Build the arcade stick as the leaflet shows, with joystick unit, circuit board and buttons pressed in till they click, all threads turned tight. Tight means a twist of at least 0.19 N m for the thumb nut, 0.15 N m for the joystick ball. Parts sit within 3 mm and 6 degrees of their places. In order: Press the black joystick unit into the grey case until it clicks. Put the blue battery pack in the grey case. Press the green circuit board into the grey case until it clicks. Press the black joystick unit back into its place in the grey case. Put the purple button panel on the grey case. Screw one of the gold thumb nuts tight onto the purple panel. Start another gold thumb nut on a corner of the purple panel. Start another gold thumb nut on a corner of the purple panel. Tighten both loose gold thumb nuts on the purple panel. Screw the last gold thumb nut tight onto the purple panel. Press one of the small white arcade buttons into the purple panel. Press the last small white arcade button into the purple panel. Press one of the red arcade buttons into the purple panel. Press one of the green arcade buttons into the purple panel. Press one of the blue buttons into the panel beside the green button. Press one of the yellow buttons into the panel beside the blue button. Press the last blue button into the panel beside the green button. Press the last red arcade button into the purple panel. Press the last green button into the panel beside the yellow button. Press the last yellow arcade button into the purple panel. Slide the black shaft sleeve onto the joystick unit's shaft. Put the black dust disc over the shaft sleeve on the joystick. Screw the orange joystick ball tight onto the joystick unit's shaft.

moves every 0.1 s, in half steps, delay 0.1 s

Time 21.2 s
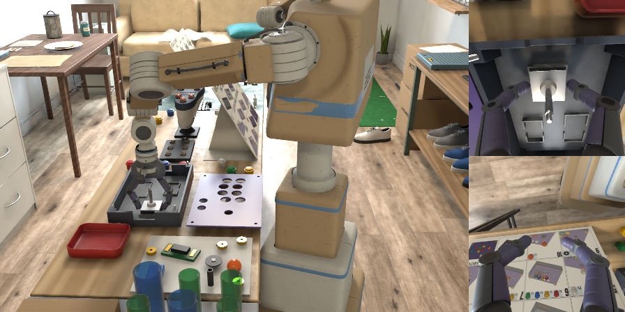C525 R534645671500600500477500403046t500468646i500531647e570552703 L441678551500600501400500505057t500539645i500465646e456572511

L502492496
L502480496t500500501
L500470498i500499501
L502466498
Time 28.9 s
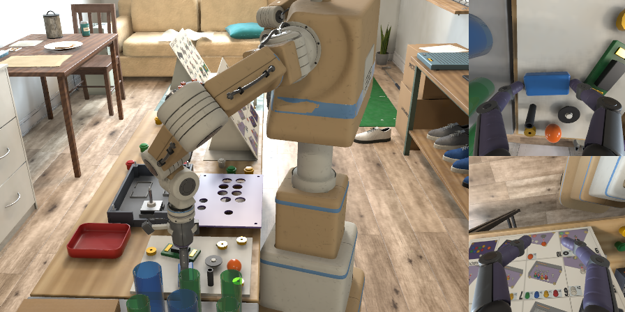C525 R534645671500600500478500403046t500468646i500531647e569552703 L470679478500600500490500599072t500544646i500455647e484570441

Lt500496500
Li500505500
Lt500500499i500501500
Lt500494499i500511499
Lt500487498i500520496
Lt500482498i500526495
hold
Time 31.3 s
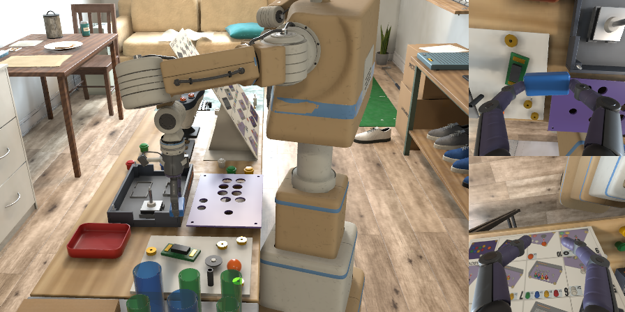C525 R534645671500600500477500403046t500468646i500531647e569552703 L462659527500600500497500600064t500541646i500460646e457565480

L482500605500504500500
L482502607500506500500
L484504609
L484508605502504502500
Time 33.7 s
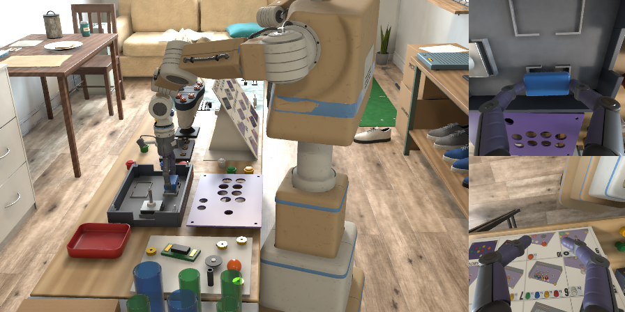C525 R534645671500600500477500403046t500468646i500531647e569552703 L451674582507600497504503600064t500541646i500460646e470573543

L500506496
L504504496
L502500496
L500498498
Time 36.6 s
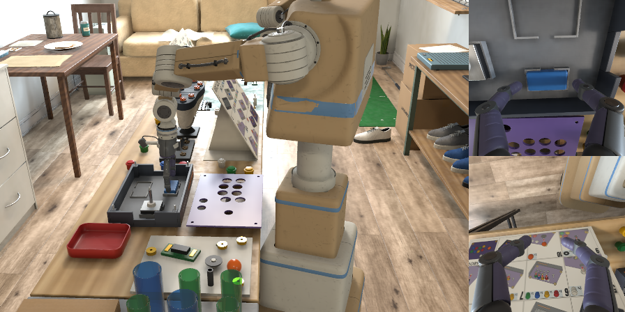C525 R534645671500600500477500403046t500468646i500531647e569552703 L451673582499600502504498600078t500548646i500453647e466574537

L502486496
hold
hold
hold
hold
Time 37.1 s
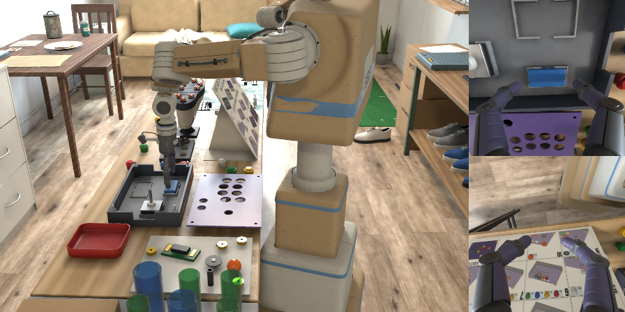C525 R534645671500600500477500403046t500468646i500531647e569552703 L451671582499600502504498600078t500548646i500453647e465572536

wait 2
L502496494
hold
L502498496
hold
L502498492498500500500
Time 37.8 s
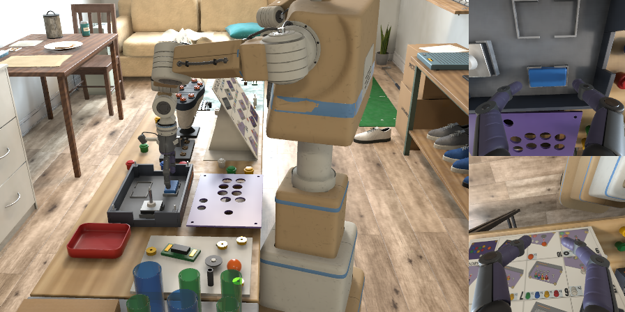C525 R534645671500600500477500403046t500468646i500531647e569552703 L451671582499600502504498600078t500548646i500453647e465572536

L501496474490500499500
L500498458482500499500
L501498448478500501500
L501500452480500501500
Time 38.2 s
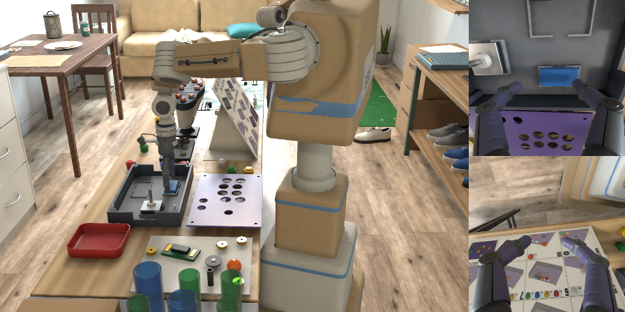C525 R534645671500600500477500403046t500468646i500531647e569552703 L451671576500600494504506600078t500548646i500453647e465572537

L502508470488500499500
L503514488
L502516496
L502512496
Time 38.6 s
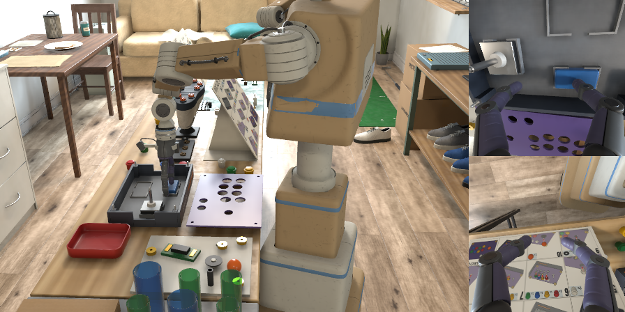C525 R534645671500600500477500403046t500468646i500531647e569552703 L451674571500599486504514599078t500548646i500453647e467573539

L502508494
L502504494
L502490494
L502474496500500500500t500502501
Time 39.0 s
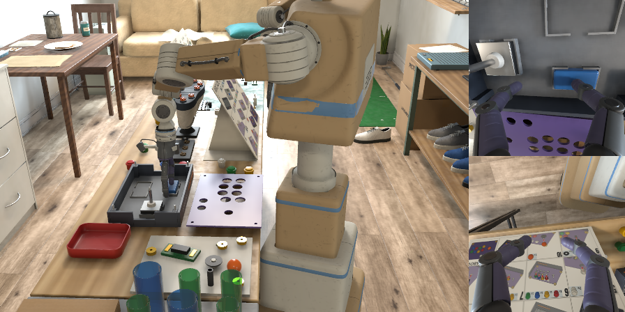C525 R534645671500600500478500403046t500468646i500531647e569552703 L450674571500599487504513599078t500547646i500453647e467573538

L504460508514500501500
L503456516526500499500
L503470510520498499500t500499500
hold
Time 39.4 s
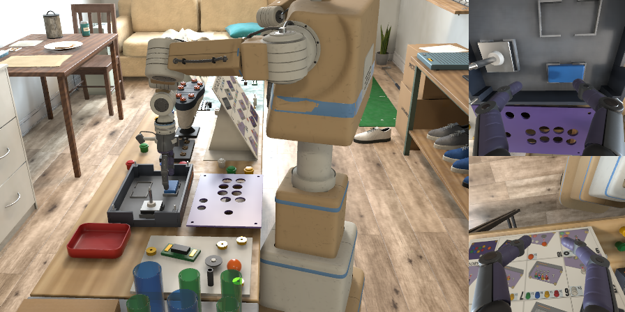C525 R534645671500600500477500403046t500468646i500531647e569552703 L451667574499600499504501600079t500548646i500453647e462569531

hold
hold
R488488491500484500500t500504500i500495500 L505488478500498500500
R473478484500470500500 L508480458502494500500
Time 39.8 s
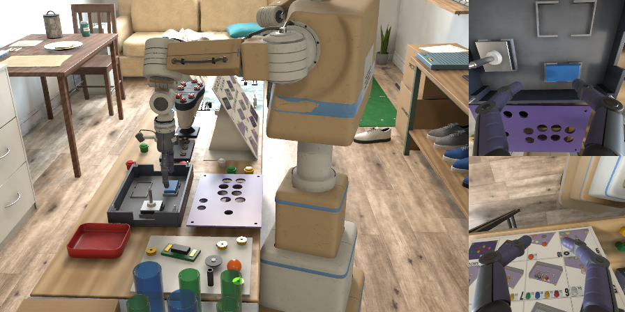C525 R533645671500600499481499402045t500469646i500530647e568552702 L451666573500600499503501600078t500548646i500453647e460568528

R465472478502462500500t500504500i500495500 L509472440502492500500
R467472478500462500500t500503500i500495499 L512468429500490498500
R469474478500462500500t500513497i500482495 L517460415500488498500
R471476480500464500500t500504499i500494498 L519456407500486500500
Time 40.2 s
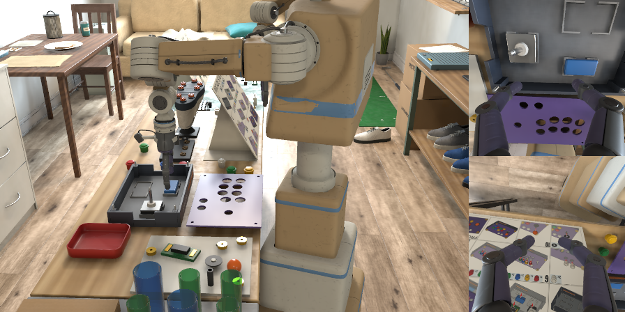C525 R527640667500600500505500400034t500474646i500524646e562548701 L453661562500600500497500600078t500548646i500453647e456564517

R471476476500462500500t500498501i500504501 L520452399498484500500
R469476474500464502500t500494502 L520452397498484498500
R471476474500464502500 L520454397498484498500
R474478472500464500500e463476480 L518454397498484498500e515456407
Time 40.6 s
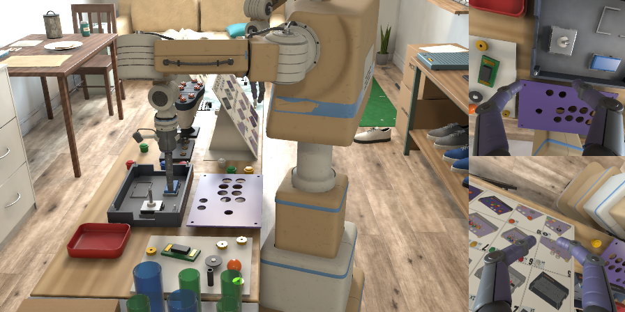C525 R519635662499600500535500406033t500475646i500524646e553543697 L457650538499600501484499599078t500548646i500453647e455557490

R476480471500462500500 L518452397498484498500e524452403
R478480469500464500500 L520452399498484498500e532464400
R478480465500464500500 L520456403498484498500e540474404
R482484463500464500500 L519460409498486498500e547470415
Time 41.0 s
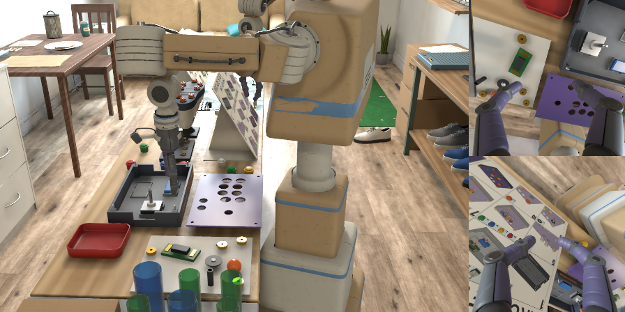C525 R514632657500600500556500417034t500475646i500525646e547539694 L460642520499600501474499597078t500548646i500453647e459550474

R486486461500462502500 L516464423498488498500e546474427
R490488459500462502500 L514468435498490498500
R492490459500464500500 L511474449498492498500
R496494460500464500500 L508480460498494500500
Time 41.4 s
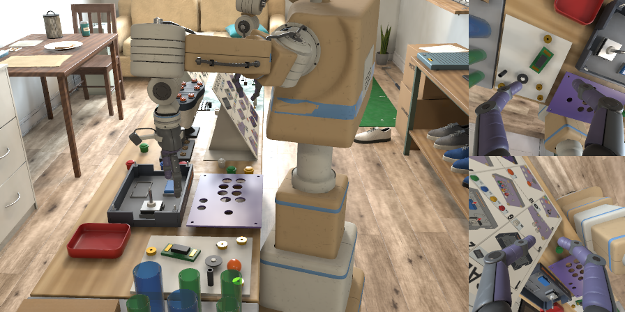C525 R511629648499600500576501436034t500475646i500525646e540537689 L463635505500600501466499594078t500548646i500453647e469546457

R500496458500464500500 L505488478498496500500
R502498458500462500500
R505500456498462500500
R508502458498462500500
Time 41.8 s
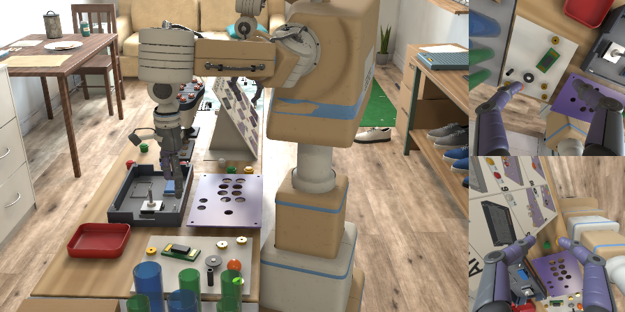C525 R511629640500600500591500458034t500475646i500525646e533535683 L464633501500600500464500593078t500548646i500453647e474546452

R512506459500462500500
R512512461500464502500
R510522469500464502500e469510474
R509532476500466500500
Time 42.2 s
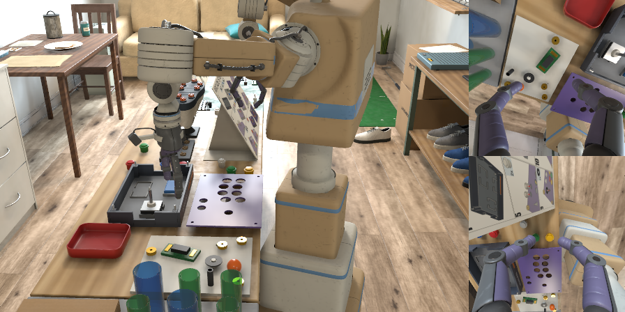C525 R512631631499600500599501484034t500475646i500525646e526536677 L464633500500600500464500593078t500548646i500453647e473546452

R507540486500476500500
R504544496498486500500
R504528500498494500500
hold
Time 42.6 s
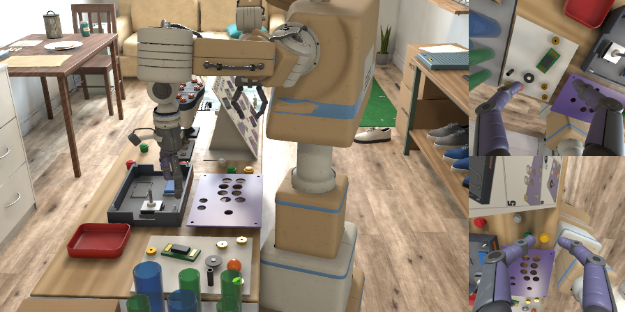C525 R513640628500600500600500500034t500475646i500525646e521541673 L464633500500600500464500593078t500548646i500453647e473546452

hold
hold
hold
R502498502
L502496504
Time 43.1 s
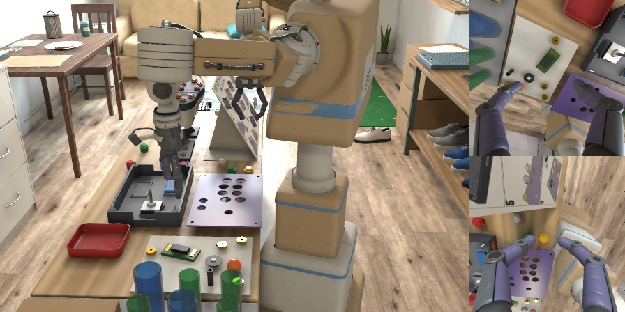C525 R513640628500600500600500500034t500475646i500525646e520543673 L464633500500600500464500593078t500548646i500453647e473546452

L504496506
hold
hold
hold
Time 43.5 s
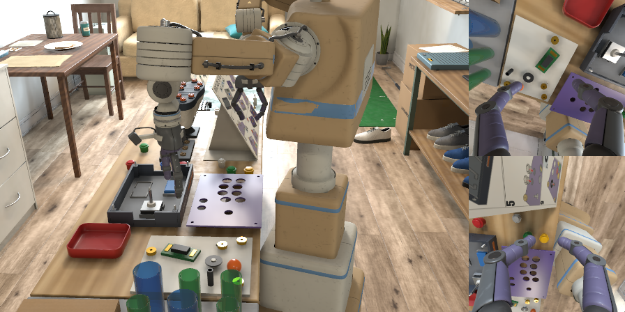C525 R513640628500600500600500500034t500475646i500525646e520543673 L464633501500600500464500593078t500548646i500453647e473546453

B500500501
B500500507
B500501515
B501501523
B501502532
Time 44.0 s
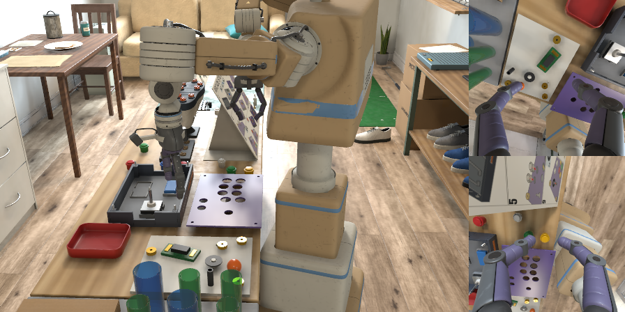C525 R512640627500600499600500502034t500475646i500525646e518543673 L465633499500600500462500593078t500548646i500453647e475546451

B500502541
B500502549
B501502556
B501503562
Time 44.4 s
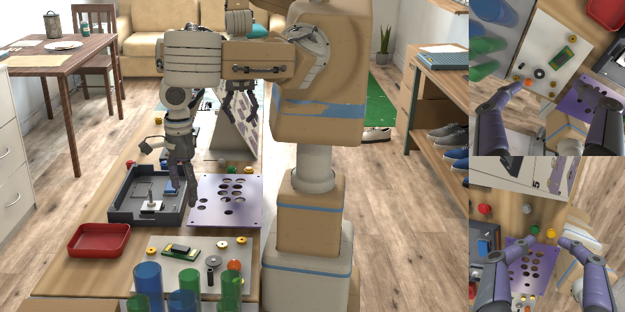C525 R503640620500600500599500516034t500475646i500525646e501543664 L474633487500600500450500587078t500548646i500453647e493546438

B500504567
B500504573
B501504577
B501504581
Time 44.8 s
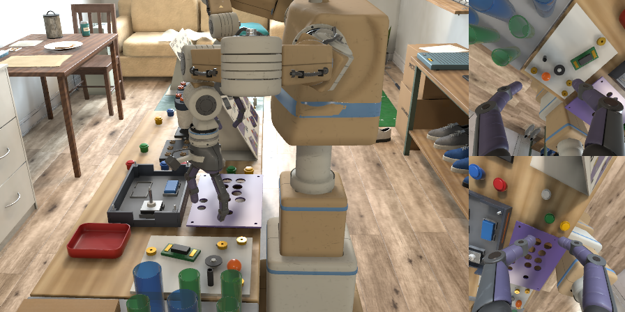C525 R493640609500600500595500532034t500475646i500525646e486543654 L488633473500600500436500577078t500548646i500453647e512546429

B501504583
B501504585
L502496502 B501504586
B500504585
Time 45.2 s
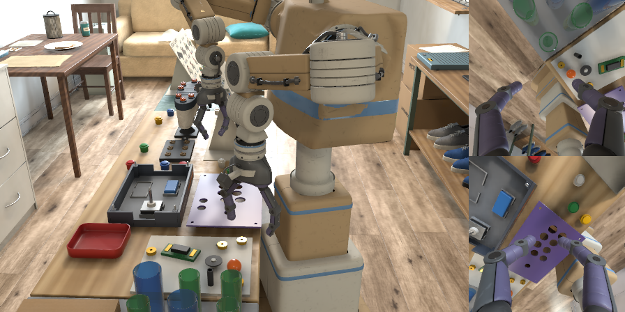C525 R483640590500600500584500554034t500475646i500525646e465543632 L510633457500600500419500559078t500548646i500453647e544546421

B500504586
B501504581
B501504580
B501504578
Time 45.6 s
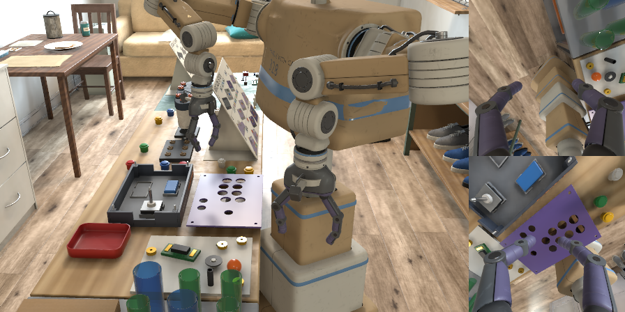C525 R478640570500600500568500573034t500475646i500525646e450543607 L537633447500600500407500538078t500548646i500453647e578546421

B500503571
B500503567
B500503561
B501503554
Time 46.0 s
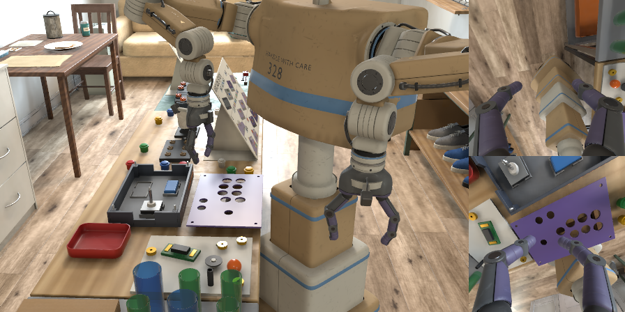C525 R478640552500600500551500586034t500475646i500525646e443543582 L561633445500600500401500517078t500548646i500453647e608546427

B501502547
B500502539
B500501532
B500501523
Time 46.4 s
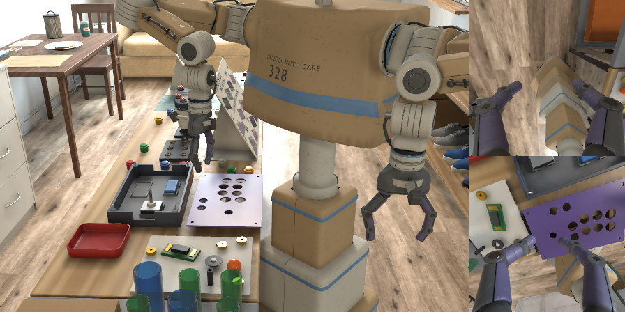C525 R479640539500600500538500593034t500475646i500525646e440543562 L579633446500600500400500502078t500548646i500453647e628546436

B500501513
hold
hold
hold
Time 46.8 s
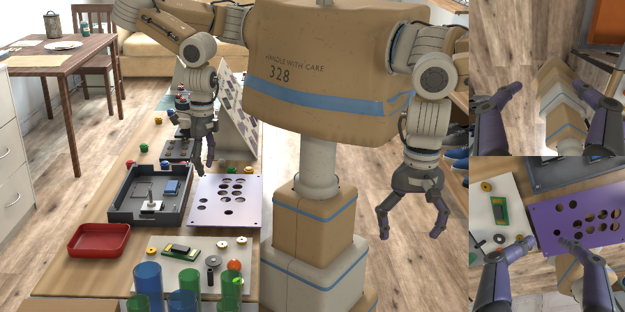C525 R480640536500600500534500594034t500475646i500525646e441543559 L583633446500600500400500498078t500548646i500453647e631546438

R495506490
R487516475
R482522461
R479528453500502500500
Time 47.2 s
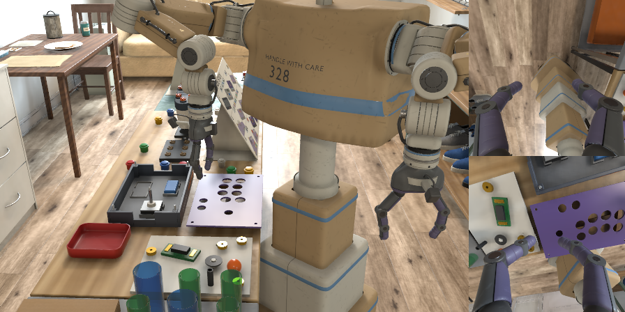C525 R479642534500600500535500594034t500475646i500525646e441544558 L583633446500600500400500499078t500548646i500453647e631546438

R475534442
R472540434
R468542428498502502500
R466542426
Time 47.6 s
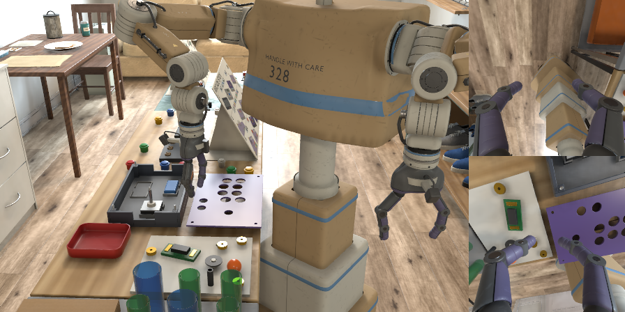C525 R473651520501600501535499593034t500475646i500525646e443552552 L582633446500600500400500499078t500548646i500453647e631546438

R468540432
R471538440
R479536453496502500500
R484534463
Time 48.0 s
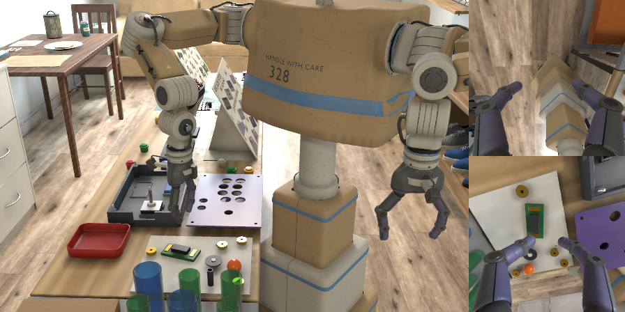C525 R467659505501600501536499593034t500475646i500525646e449559546 L582633446500600500400500499078t500548646i500453647e631546438

R491532479
R496528494
R500518500
R500504502
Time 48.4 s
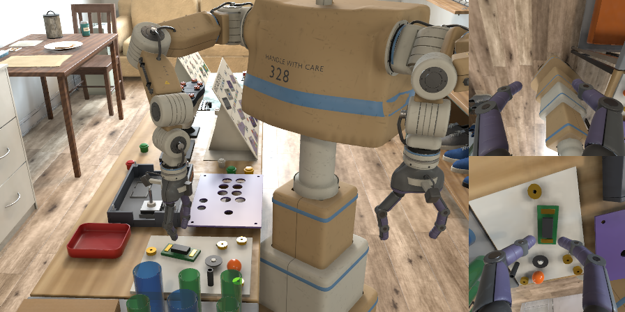C525 R465666501501600500537500593034t500475646i500525646e451564544 L582633446500600500400500499078t500548646i500453647e631546438

hold
hold
R500516506
R500536508500498500500
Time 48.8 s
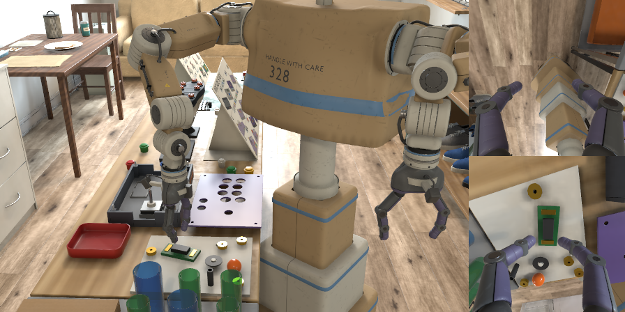C525 R465667501500600499537501593034t500475646i500525646e451564544 L582633446500600500400500499078t500548646i500453647e631546438

R500544508e515528487
R500540508500498502500e515524491
R502530508
R500518506
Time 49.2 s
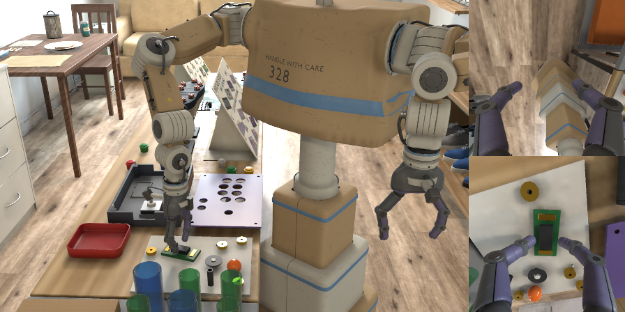C525 R465676502500600500536500593034t500475646i500525646e453569542 L582633446500600500400500499078t500548646i500453647e631546438

hold
hold
hold
Rt500505500i500496500
hold
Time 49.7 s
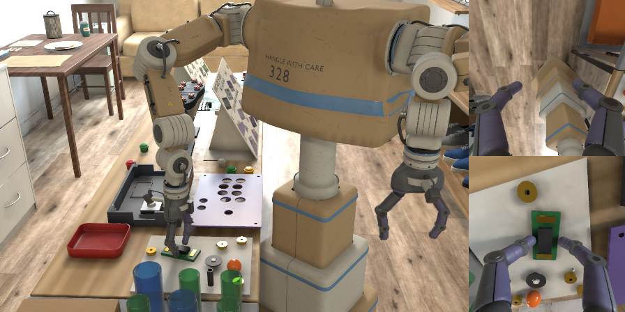C525 R465678503500600500536500593034t500475646i500525646e453571542 L582633446500600500400500499078t500548646i500453647e631546438

Rt500505500i500496500
Rt500505500i500496500
Rt500505500i500496500
Rt500505500i500496500
